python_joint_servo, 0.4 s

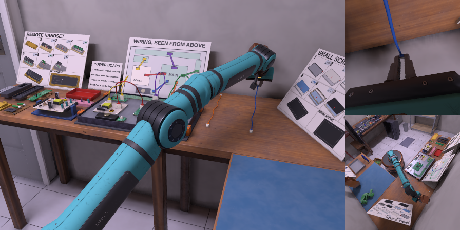R joints 19 52 33 23 56 -34, 1202 -308 892, 69 11 -72, -16 99 0, 11. Base. Camera -105 -508 1347, 81 40 -44, 44 -90 -1
arm.servo_j([0.325, 0.906, 0.584, 0.401, 0.978, -0.598])
arm.gripper.move(0.011)
base.move(0.000, 0.000, 0.000)

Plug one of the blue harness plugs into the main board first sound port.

arm.servo_j([0.325, 0.905, 0.580, 0.400, 0.981, -0.597])
arm.gripper.move(0.000)
